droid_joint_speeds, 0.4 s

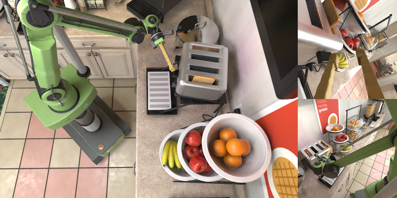R joints -72 20 131 -77 92 24, 480 503 1311, 91 -34 -24, 7 -44 90, 40. Torso joints 383. Camera 757 53 2175, -26 26 -93, 71 70 0

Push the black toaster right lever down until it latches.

[0.02, 0.05, 0.01, 0.00, -0.02, -0.01, 1.00, 0.000]
